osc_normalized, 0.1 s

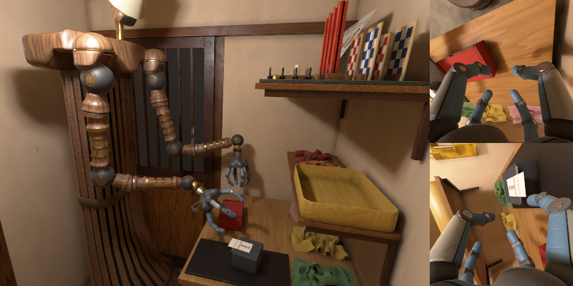R 649 -100 996, 90 -27 -35, 4 84 -53, 46, tips 0 -33 179, 85 0 179, 0 33 179, -85 0 179. L 619 305 976, 12 -24 -96, -46 85 -27, 70, tips 0 45 179, 45 0 179, 0 -45 179, -45 0 179. Base. Camera 815 -1073 1624, -25 93 -26, 97 26 2

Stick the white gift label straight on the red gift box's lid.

[-0.030, -0.051, -0.020, -0.115, -0.015, 0.033, 0.53, 0.000, 0.000, 0.000, 0.000, 0.000, 0.000, 0.000, 0.000, 0.000, 0.000, 0.000, 0.000, 0.000, 0.000, 0.000, 0.000, 0.000, 0.000, 0.28, 0.000, 0.000, 0.000, 0.000, 0.000, 0.000, 0.000, 0.000, 0.000, 0.000, 0.000, 0.000, 0.000, 0.000, 0.000]
